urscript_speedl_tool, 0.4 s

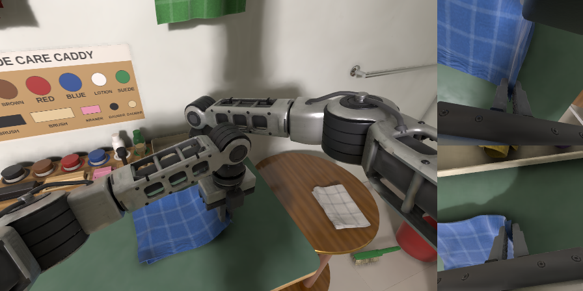R -37 431 414, 0 100 -1, 90 1 44, 10. L 16 430 301, -1 100 0, 90 1 44, 10. Base. Head -10 37. Camera 1265, 0 60 80, 100 0 0

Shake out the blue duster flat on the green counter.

speedl(in_tool([0.000, -0.003, -0.049, 0.01, 0.00, 0.06]), a=5) # right
rq_move(235) # right
speedl(in_tool([0.000, -0.010, -0.048, 0.00, -0.01, 0.06]), a=5) # left
rq_move(237) # left
set_base([0.000, 0.000, 0.000])
set_head([0.00, 0.00])
